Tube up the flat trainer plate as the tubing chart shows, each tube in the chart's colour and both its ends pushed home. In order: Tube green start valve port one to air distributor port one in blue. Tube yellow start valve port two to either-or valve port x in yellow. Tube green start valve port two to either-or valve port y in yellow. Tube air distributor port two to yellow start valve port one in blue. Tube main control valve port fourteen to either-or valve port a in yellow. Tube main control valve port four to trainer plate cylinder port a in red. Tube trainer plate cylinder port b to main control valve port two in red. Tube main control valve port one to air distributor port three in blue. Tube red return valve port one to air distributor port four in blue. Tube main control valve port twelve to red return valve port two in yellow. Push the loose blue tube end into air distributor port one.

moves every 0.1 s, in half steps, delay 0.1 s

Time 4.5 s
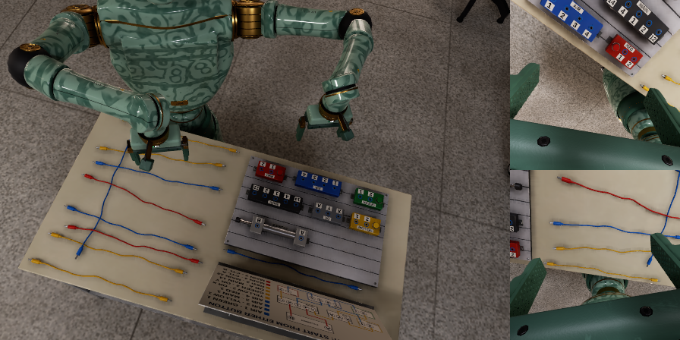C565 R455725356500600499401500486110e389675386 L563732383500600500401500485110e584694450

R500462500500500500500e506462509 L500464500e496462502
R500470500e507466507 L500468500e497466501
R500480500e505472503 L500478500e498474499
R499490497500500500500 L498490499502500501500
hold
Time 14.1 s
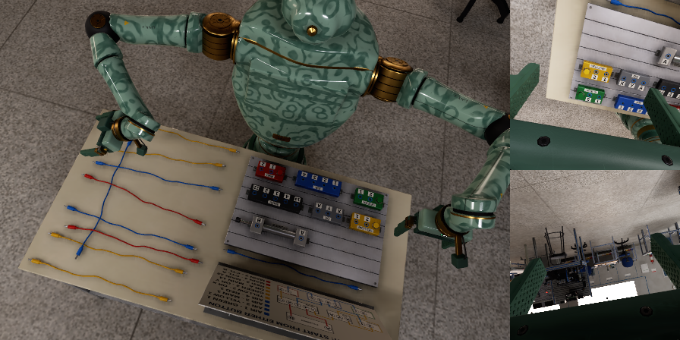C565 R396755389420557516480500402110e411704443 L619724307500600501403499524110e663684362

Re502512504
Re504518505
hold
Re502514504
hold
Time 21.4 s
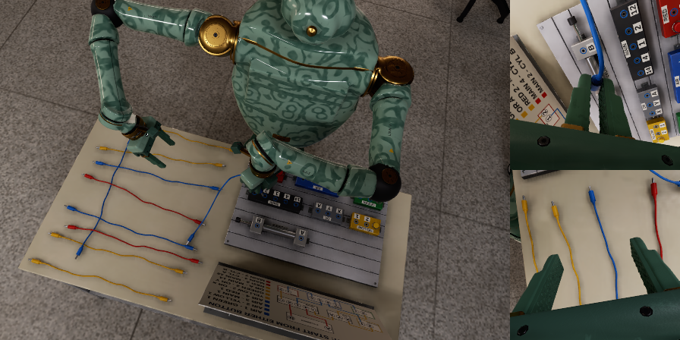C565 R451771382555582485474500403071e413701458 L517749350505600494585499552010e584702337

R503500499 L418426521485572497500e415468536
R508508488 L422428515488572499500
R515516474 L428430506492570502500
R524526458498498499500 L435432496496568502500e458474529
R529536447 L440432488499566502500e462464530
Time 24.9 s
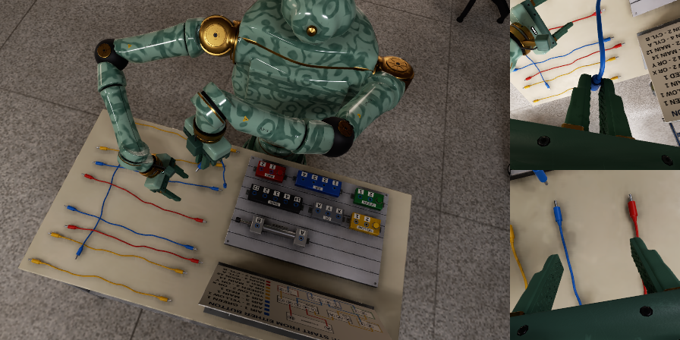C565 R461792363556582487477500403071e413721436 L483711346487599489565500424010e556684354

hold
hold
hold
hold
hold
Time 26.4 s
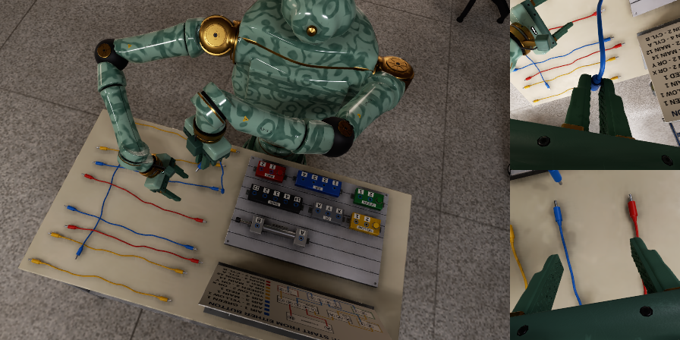C565 R461792363556582487477500403071e413721436 L483711346487599489565500424010e556684354

hold
hold
hold
hold
hold
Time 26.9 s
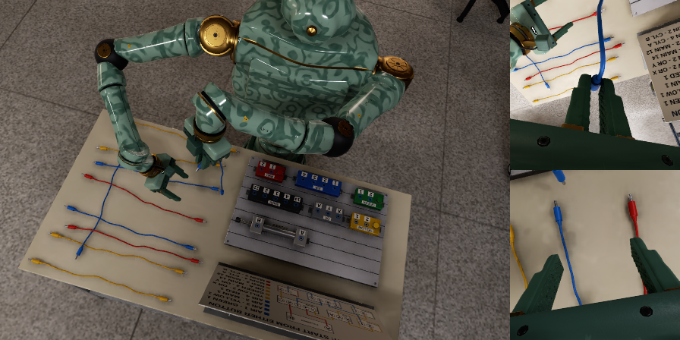C565 R461792363556582487477500403071e413721436 L483711346487599489565500424010e556684354

hold
hold
hold
hold
hold
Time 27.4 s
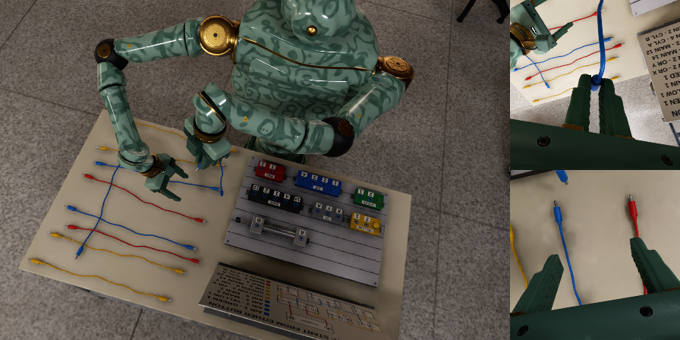C565 R461792363556582487477500403071e413721436 L483711346487599489565500424010e556684354

hold
hold
hold
R529508503500500500517
R560518505501500503500
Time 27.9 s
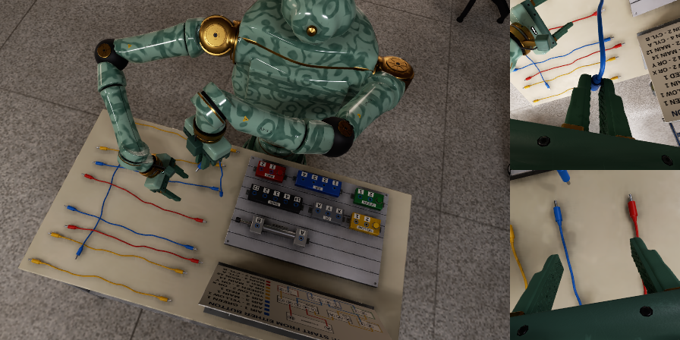C565 R462792363556582487477500403071e413721436 L483711346487599489565500424010e556684354

R583526506501500506500
R597526503501500506500
R598522499501500506500
R588514495501500506460
R569508494501500506500
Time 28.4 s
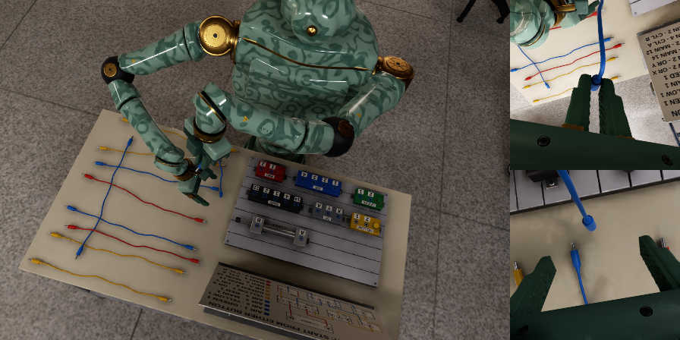C565 R489799364552585488478500402083e418731425 L483711346487599489565500424010e556684354

R548502494
R526500498
R507500500
hold
hold
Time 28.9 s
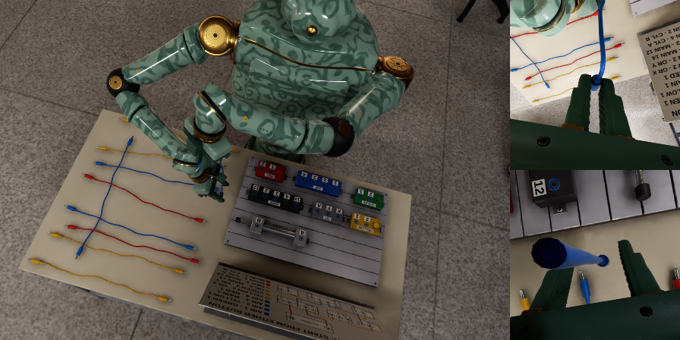C565 R495800363550586488478500402048e420734421 L483711347487599489565500424010e556684354

R500498500
hold
hold
hold
R496504495501500506483
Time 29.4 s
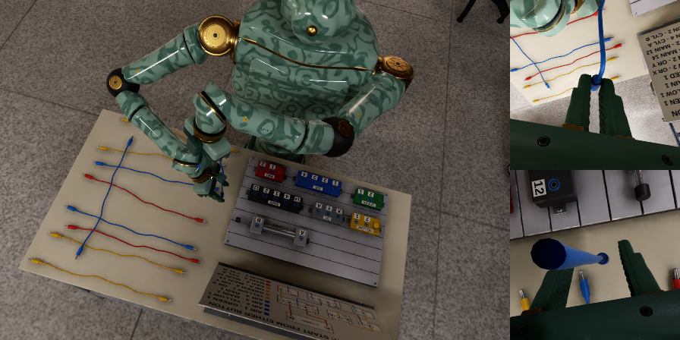C565 R495799363550586488478500402048e420734421 L483711346487599489565500424010e556684354

R492508490503500507460
R494504491502500504460
R498500499499498502488
hold
R500500500500500500500 L503502502
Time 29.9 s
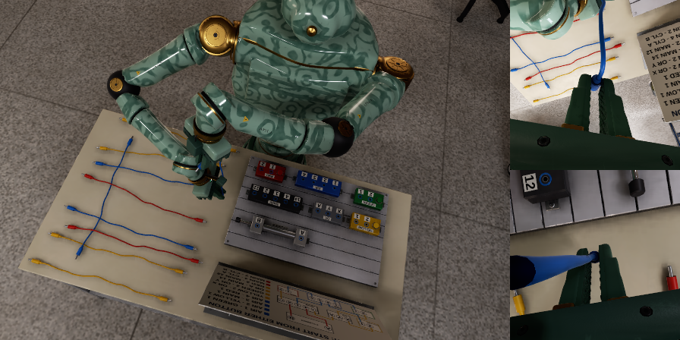C565 R494800361548587489479500402011e421734419 L483711346487599489565500424010e556684354

R500500500 L513516502507492493500
L528532502513482485500
L557542505517468482500
R502494501 L588548509519456484500
R509466501 L609550511520454485500
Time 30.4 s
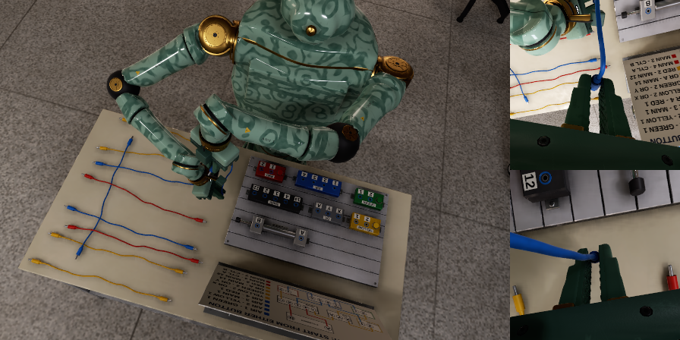C565 R494801361548587489478500402011e421734419 L492719348498600497578500437010e560685351

R513436502 L617546512522458486500
R522426503 L618542515520462489500
R534430507501500498500 L615542516518466491500
R544438506 L615542516520468492500
R550446505 L615542513517470492500
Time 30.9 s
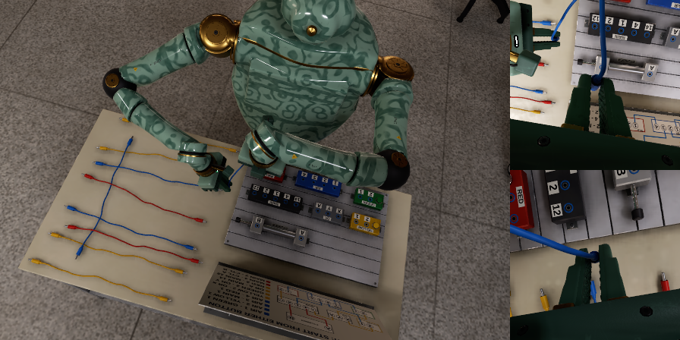C565 R500784362548587489478500403011e420729417 L523732352504599516595501470010e588689337

R556452507498502499500 L615542513516470494500
R562456509 L615542513517470497500
R566462509501500498500 L614542515517472497500
R569466509501500498500 L612544514517472497500
R572470508 L610546512516472499500
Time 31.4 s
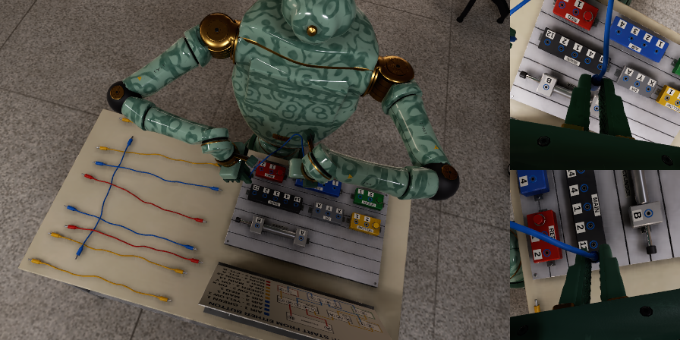C565 R517771364548587489477500403011e425727404 L555744357500595531600501499010e622699335

R574474509 L609546511514472500500
R578478510499500497500 L607548513516472501500
R583482510 L605552513516472501500
R587488511 L603556512515472503500
R590492511 L601560511515470503500
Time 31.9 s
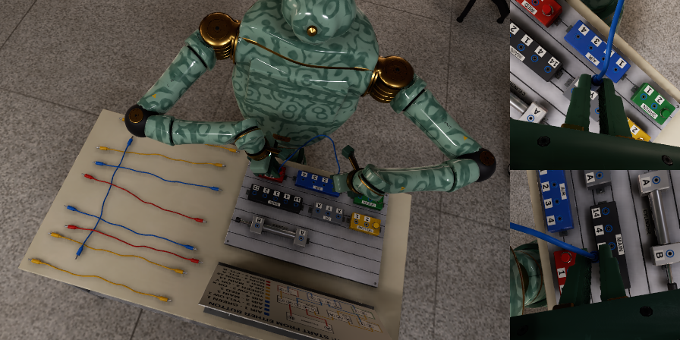C565 R539766367549586488476500403011e439727387 L584758361488589544597501526010e657709353

R591496512499502497500 L597564511517472504500
R595502509 L593570510515476506500
R597510496 L584580509515486506500
R601520484499502497500 L572588508517496507500
R606532483 L554596506519500508500
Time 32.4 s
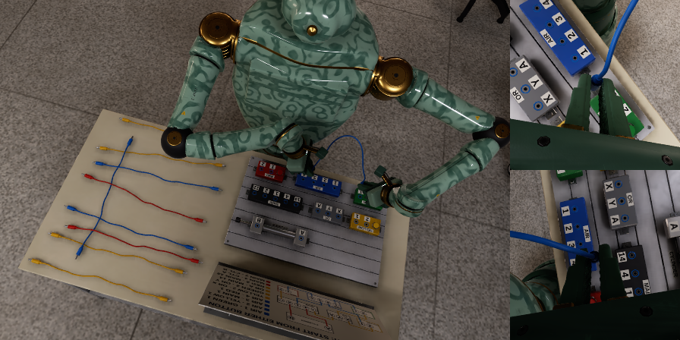C565 R569768367550586487475500403011e470730371 L611781365472578556589500545010e676711378

R607546493e604542496 L537596503516500509500
R599562505 L518560502508500506500
R585574514498502496500 L503518502502500501500
R554576524
R525572531
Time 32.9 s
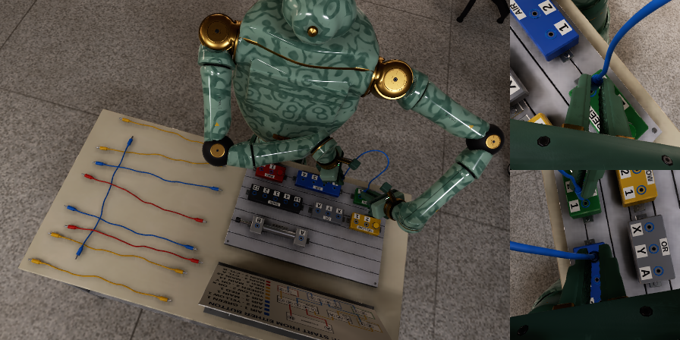C565 R592784369550585487474500403011e491740373 L616795366468572562589500545010e674716376

R507556524
R499540516
R496522509
R498506503
hold
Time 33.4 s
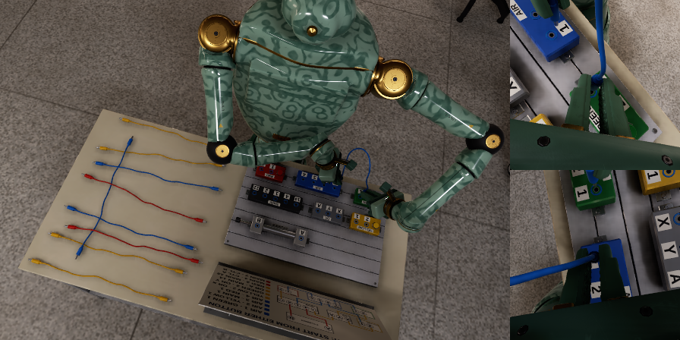C565 R594795374551585486474500403011e494748378 L616795365468572562589500545010e674716376

hold
hold
hold
L497498501
hold
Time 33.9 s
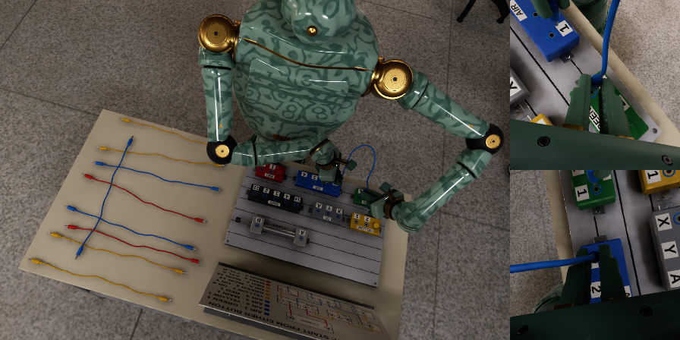C565 R594795374551585486475500403011e494748378 L616795365468572562589500545010e674716376

hold
L500500500
hold
R500500500
R499504497
R496506495 L502502501
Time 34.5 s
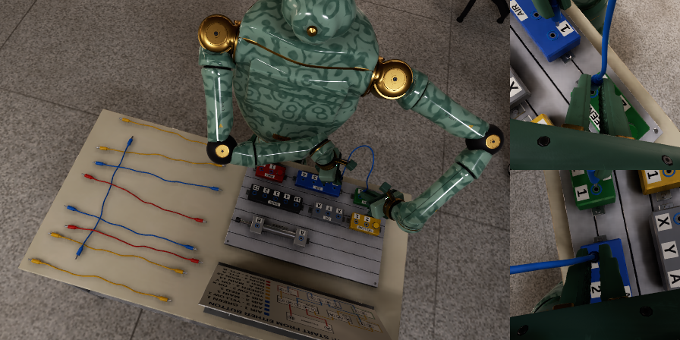C565 R594795374551585486475500403011e494749378 L616795365468572562589500545010e674716376

R495506494 L503504502
R496506492 L503504502
R497508493 L502506501
R497510498502500501500 L500508500
R499510502 L500510500
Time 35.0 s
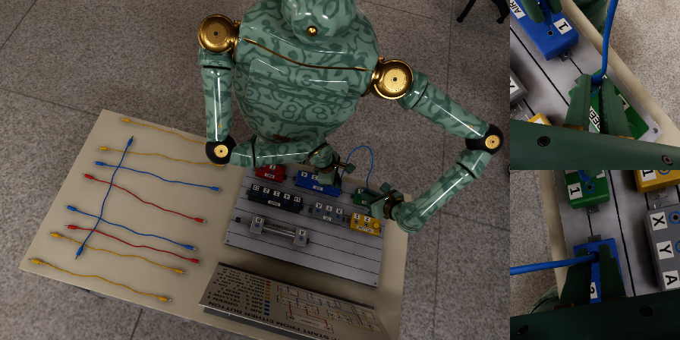C565 R593797372551585486475500403011e493749379 L616796366468572562589500545010e674717376

R500510500 L499510502
R500510500 L499510502
R500510500 L500510500
R500510500 L500510500
R500510500 L500510500
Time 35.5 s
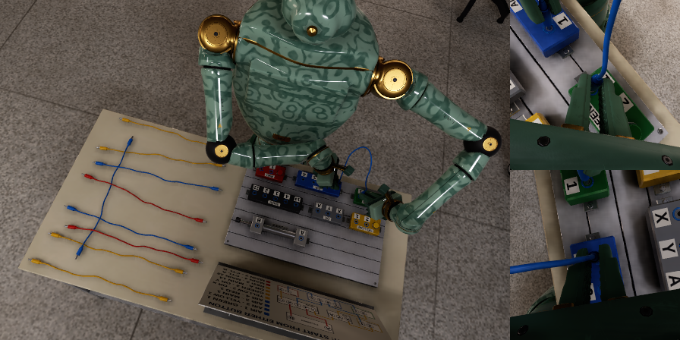C565 R593800372550585487475500403011e493750379 L616799366468572562589500545010e673718375

R500512500 L499512502
R500514500 L499514502
R500514500 L499514502
R500516500 L499514502
R502518501 L499516502
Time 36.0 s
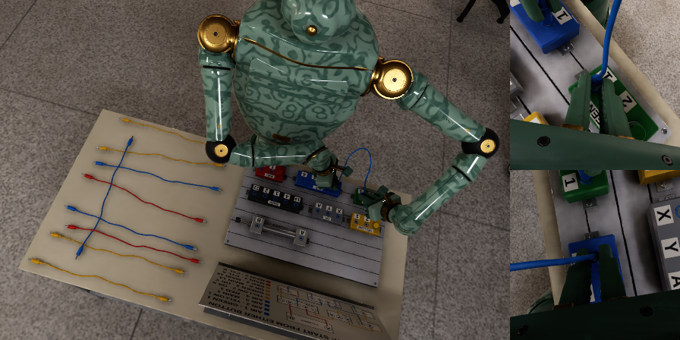C565 R592802372551585487475500403011e493751380 L617801365468572562589500545010e673719374

R503520499 L499516502
R503518499 L499516502
R500500500 L500500500
hold
hold
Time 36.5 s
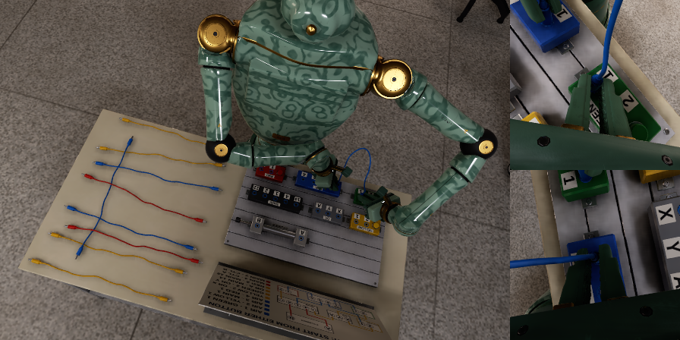C565 R593803372551585486475500403011e493752381 L617802365468572562589500545010e672720374

hold
L500500500500500500500
hold
R500502500 L499502502
R500506500 L499508502
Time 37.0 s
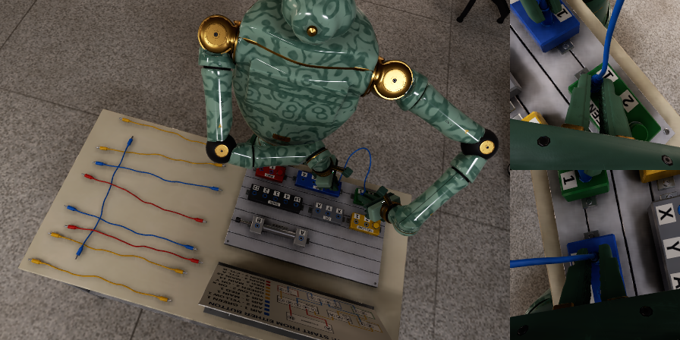C565 R593803372550585487475500403011e493752381 L617802365468572562589500545010e673720374

R500510500 L499510502
L499510502497498501500
hold
hold
R501500498500500500500 L501500498500500500500
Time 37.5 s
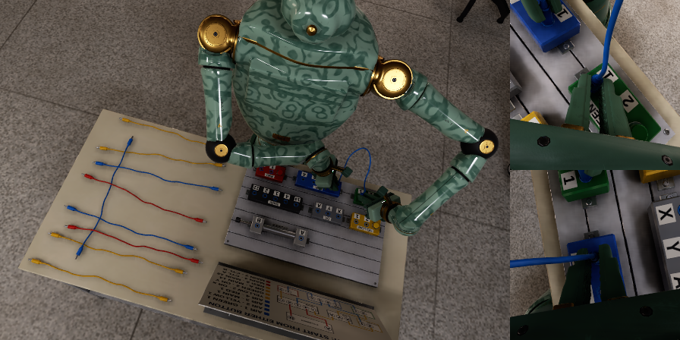C565 R593803372551585486475500403011e493752381 L617802365468572562589500546010e673720374

hold
hold
hold
R500500500 L500500500500500500500
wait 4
R500500500500500500513 L500500500500500500513
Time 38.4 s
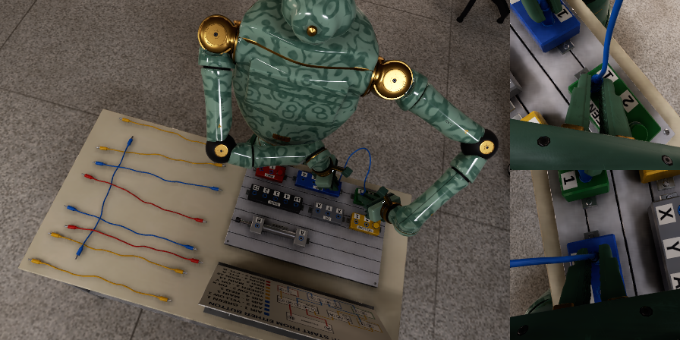C565 R593803372551585487475500403011e493752381 L617802365468571562589500546010e673720374

hold
hold
hold
R494490498
R483472493
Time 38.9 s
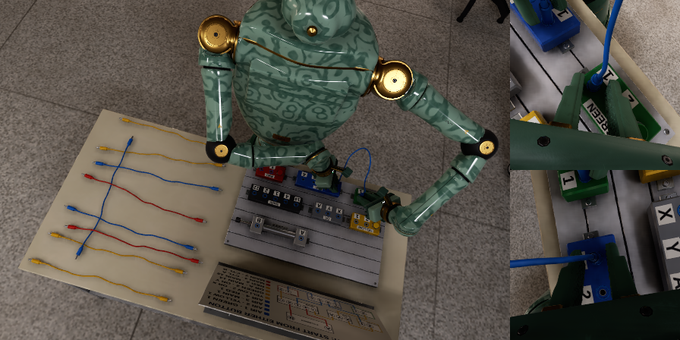C565 R592803372551585487475500403024e492751380 L617802365468571563589500546023e672720374

R468450483
R455424474
R438412477501500503500 L503492492498500499500
R423414489 L510480478
R410424501 L519462462
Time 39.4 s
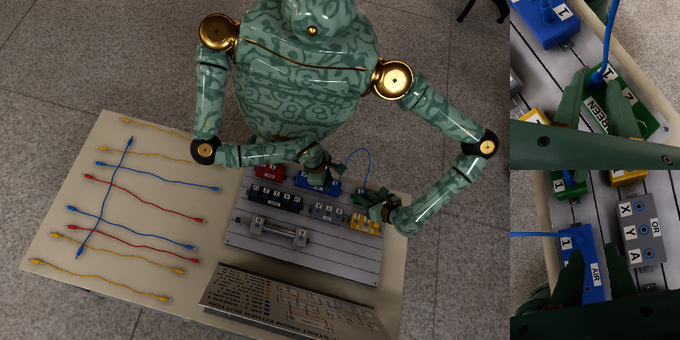C565 R578783366550585486474500403024e478740374 L618800363468572562589500546023e673719374

R399434513 L526438445
R394448524500500500500 L523418441
R392466538 L515406447
R390478536 L495398465
R389488524 L471396485
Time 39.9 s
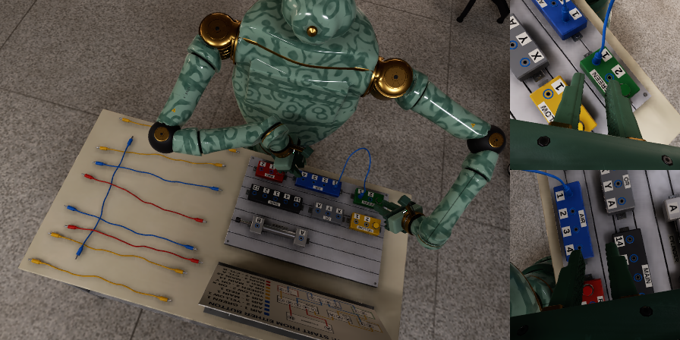C565 R549770373551585486474500403024e449730380 L622777349468572561589501546023e674713373

R387496505 L442410499
R383504490 L413436506
R400508480503508507500 L394460510
R430508474505526513500 L387478513
R464508475508542520500 L387490510e450514442
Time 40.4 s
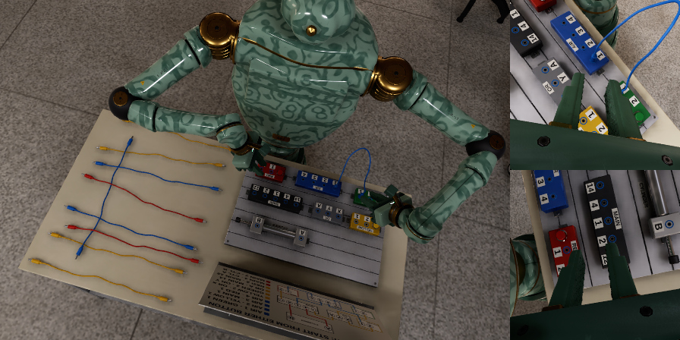C565 R521770369546587483465500406024e427723398 L598762350468572562589500546023e668713364

R487508484512554525500 L387498510
R488506497516558526500 L384500510
R471506507519558522500 L383502512
R460508519521558519503 L390504512497484501500
R464510531524560519500 L400504512494456498500
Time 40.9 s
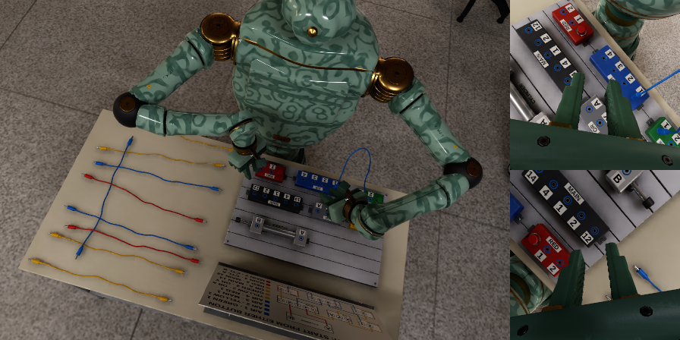C565 R514772369515597481422500438024e434714387 L567762351466572560587499549023e650718349

R475510544528560516500 L410504511492438497503
R484510552528558512500e518476481 L416504510492432497500
R480512554528558509500e507488493 L412502508493432495511
R468514553530558506500 L409502508495432494500
R461516551530558501500 L410502511496432495511
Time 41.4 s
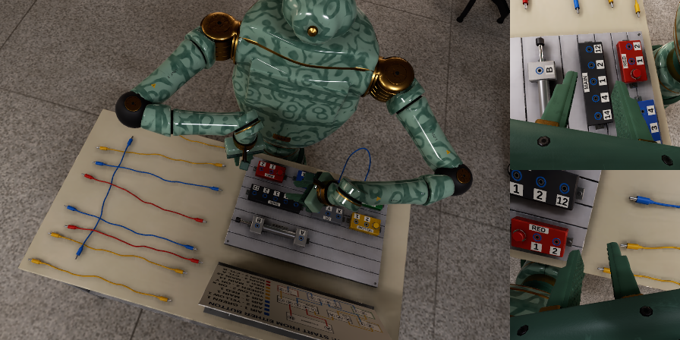C565 R507775382499600503400500490027e436709384 L542764353444579527543500590037e644720346

R462516549530558499500 L412502512496432495500
R466516547529558496500 L417500511497436493512
R471518543529558493500 L426500510499444494500
R476520532527558489503 L435500506499458497511
R480522518526558486500 L449502507500480500500
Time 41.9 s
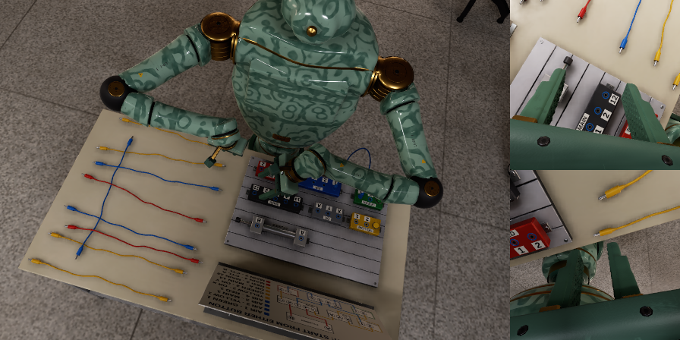C565 R498780393511596526409500540027e426711396 L522764355443582496493500600071e625720338

R483522508523558484500 L468500505
R485522504521558480500
R488524504519558479500
R488526504516558477500 L499500502
R489526502513558475500
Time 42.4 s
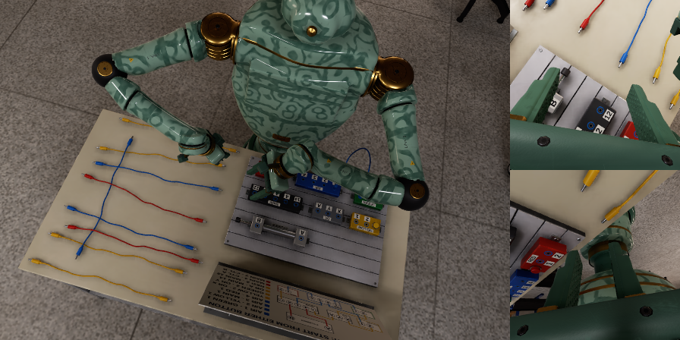C565 R493788395548583528450500586030e414716422 L516765355443582493488500599071e616721336

R491526503511558474500
R493526503508558471500
R494526501503560471500
R496524502501556474500
R496522502498550474500
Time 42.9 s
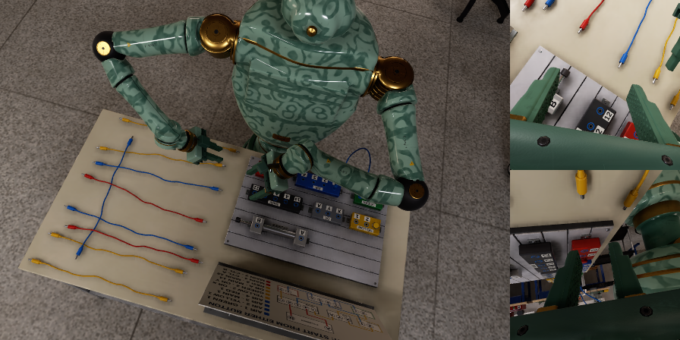C565 R491795396576565498503499600030e412717442 L516765355443582493488500599071e616721336

R497526501496538481500
R497536501497522491500
R500530500
R502512501500502500500
hold
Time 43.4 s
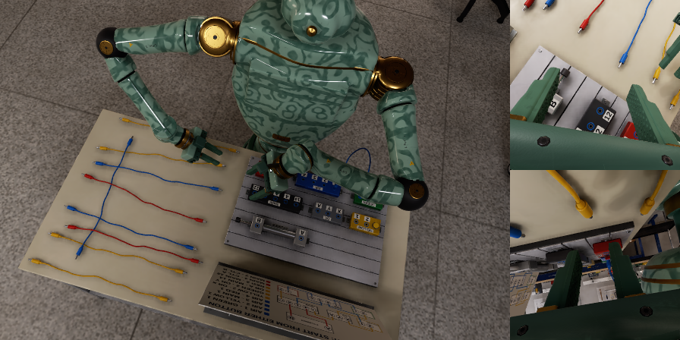C565 R490802396579558482522500597030e413720446 L516765355443582493488500599071e616721336

L502498501
hold
R500500500
R500502500
R498514499499496497500
R497528498499490497500
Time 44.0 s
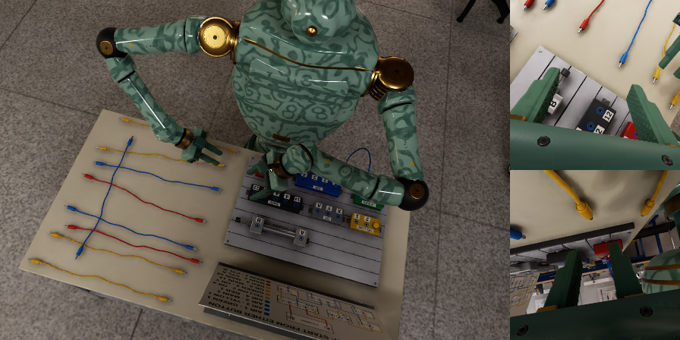C565 R490803396579558482523500597030e413720446 L516764355443582493488500599071e616721336

R497538498498488499500
R498542499500488500500
R499534502500492500500
R499520502500496500500
R500508500
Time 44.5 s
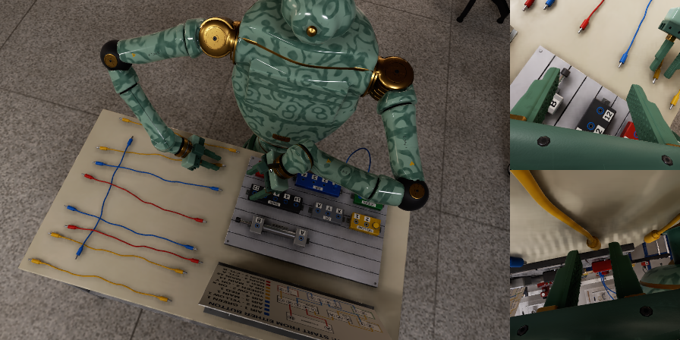C565 R489813396582557490513500599030e415728440 L516764355443582493488500599071e616721336

R500502500500500500471
hold
hold
hold
R498496499
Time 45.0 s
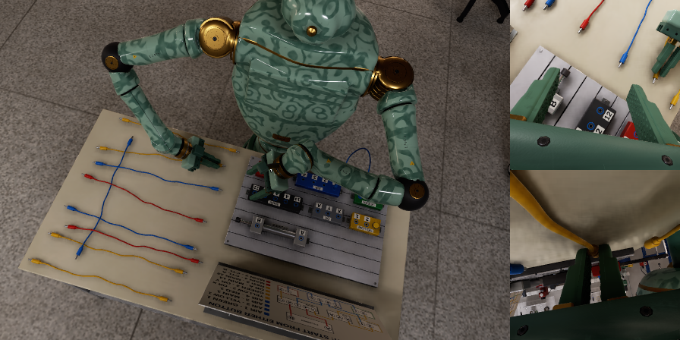C565 R489813396582557490512500599011e415728440 L516764355443582493488500599071e616721336

R488484497501500503500
R476466493498496506500
R471446482494480515500
R473430469488464528500
R484420453476452535500
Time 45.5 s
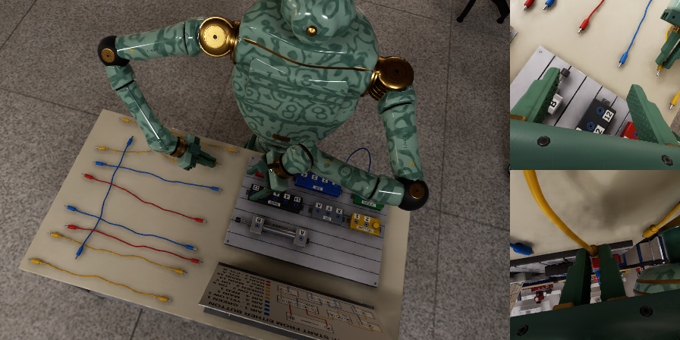C565 R484804392577564496502504600011e413720440 L516764355443582493488500599071e616721336

R500414440466444535500
R514414434463442533500e500476437
R523414431462444527500
R529414433469446525500
R533414438473448525500
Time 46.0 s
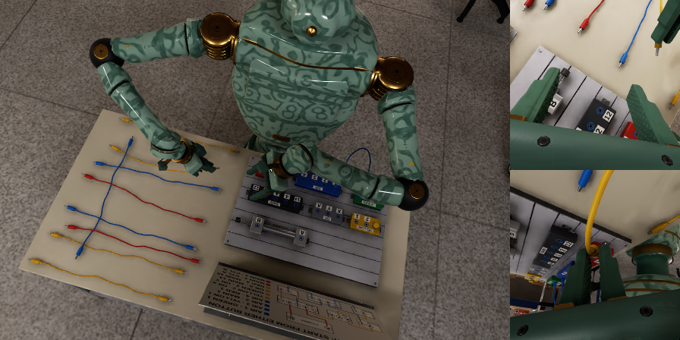C565 R487780375554584505449528581011e414713423 L516765355443582493488500599071e616721336

R530410443476452525500
R525406449478454526500 L498500503
R517402461478456526500 L485502514
R508400474477458523500 L470508526
R495398489476468520500 L455524537
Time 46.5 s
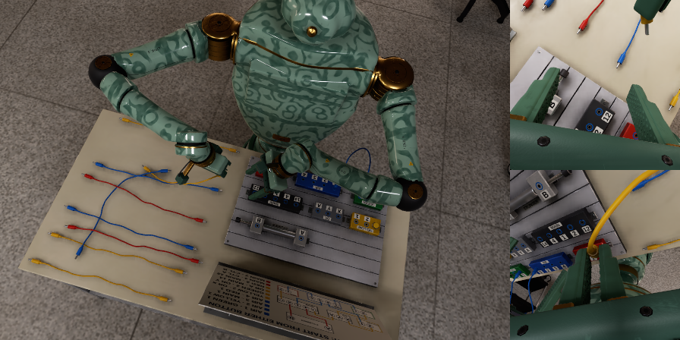C565 R493757362532595504416526547011e420702405 L515765356443582493488500599071e614722336

R483400503476480517500 L449542543
R473404515478490514500 L455562537
R466410525481498514500 L468576526
R459416532485502511500 L481576516
R456426536489502509500 L492570509502498501500
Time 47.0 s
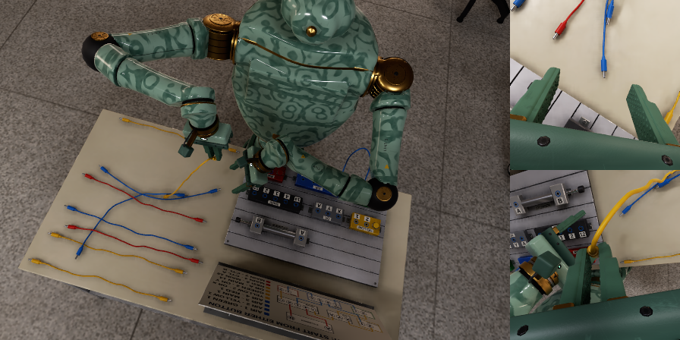C565 R487727364515598485405519526011e419683413 L502781365443582493488500599071e599735341

R460442533494500505500 L497554505
R469458527 L499536502
R484478516 L502520501
hold
R500500500
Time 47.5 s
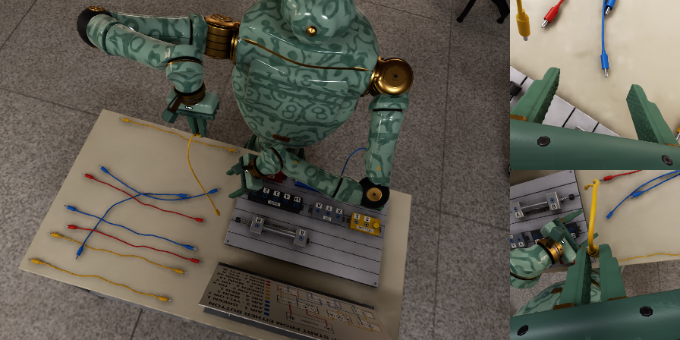C565 R479714370512597481405517525011e416681422 L502792366443582493487500599071e600741344

L500498500
R500500500
hold
R500500500
hold
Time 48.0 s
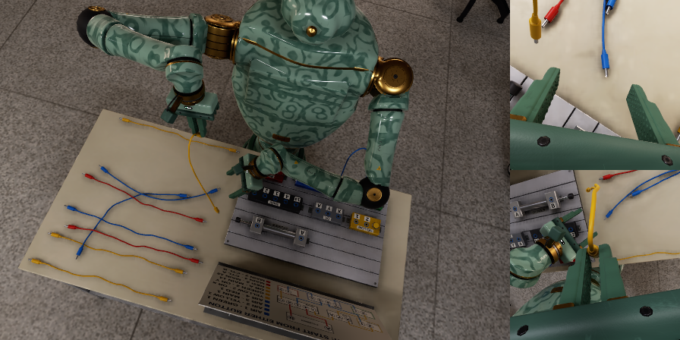C565 R479715370512597482405517525011e416681422 L502792366443582493487500599071e599741344

R500500500
hold
hold
hold
hold
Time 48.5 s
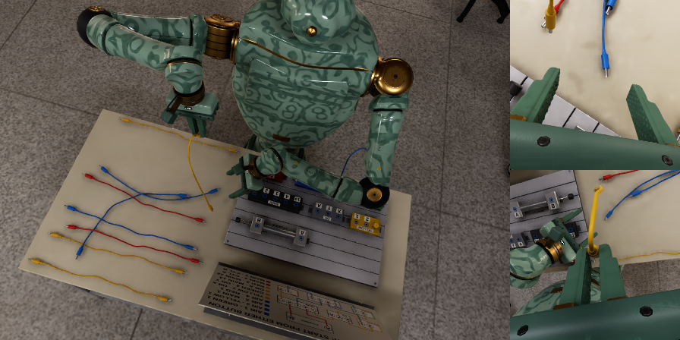C565 R479715370512597482405517525011e416681422 L502792366443582493487500599071e599741344

hold
hold
hold
hold
hold
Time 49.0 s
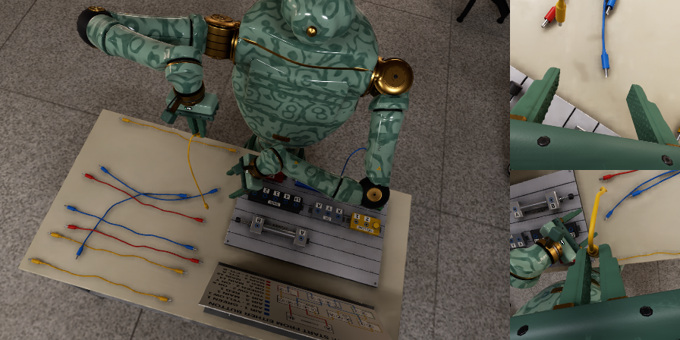C565 R479715370512597482405517525011e416681422 L502792366443582493487500599071e599741344

hold
hold
hold
hold
hold
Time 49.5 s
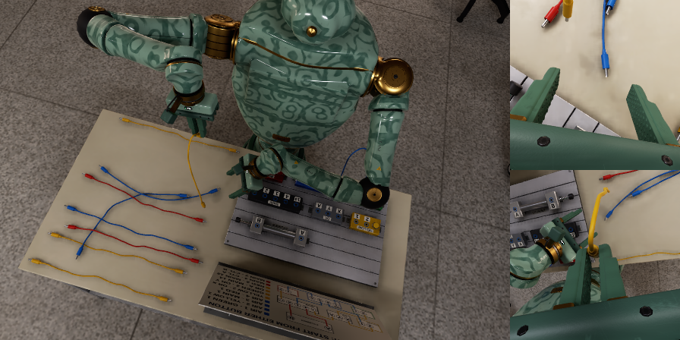C565 R479715370512597482405517525011e416681422 L502792366443582493487500599071e599741344

hold
hold
hold
hold
hold
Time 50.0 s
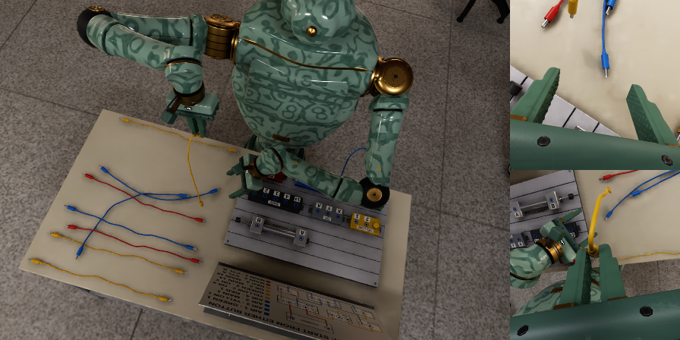C565 R479715370512597482405517525011e416681422 L502792366443582493487500599071e599741344

hold
hold
hold
hold
hold
